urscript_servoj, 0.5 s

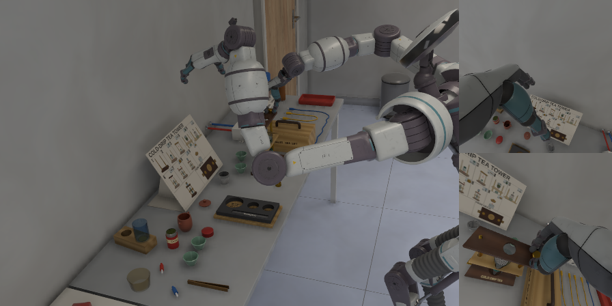R joints 133 24 -103 89 72 -61 58, 852 54 275, -1 0 -100, 97 26 -1, 16, tips 20 40 152, 34 72 154, 9 80 153. L joints 99 52 -11 101 41 -109 77, 755 508 603, 54 -34 -77, -53 -85 0, 119, tips 21 14 152, 30 -130 154, 6 -130 154. Torso joints 406. Base. Camera -613 1602 1189, 67 -58 -47, -68 -72 -8
servoj([2.3208, 0.4179, -1.7926, 1.5590, 1.2558, -1.0579, 1.0140]) # right
rq_move(221) # right
set_thumb([0.020, 0.040, 0.152]) # right
set_index([0.034, 0.072, 0.154]) # right
set_middle([0.009, 0.080, 0.153]) # right
servoj([1.7204, 0.9082, -0.1996, 1.7675, 0.7227, -1.9097, 1.3512]) # left
rq_move(0) # left
set_thumb([0.021, 0.014, 0.152]) # left
set_index([0.030, -0.130, 0.154]) # left
set_middle([0.006, -0.130, 0.154]) # left
set_torso([0.406])
set_base([0.000, 0.000, 0.0000])

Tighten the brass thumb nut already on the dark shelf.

servoj([2.3479, 0.3595, -1.8255, 1.5462, 1.1994, -1.2145, 1.3302]) # right
rq_move(252) # right
set_thumb([0.024, 0.064, 0.144]) # right
set_index([0.031, 0.060, 0.150]) # right
set_middle([0.008, 0.072, 0.150]) # right
set_thumb([0.021, 0.013, 0.152]) # left
set_base([0.000, 0.000, -0.0001])
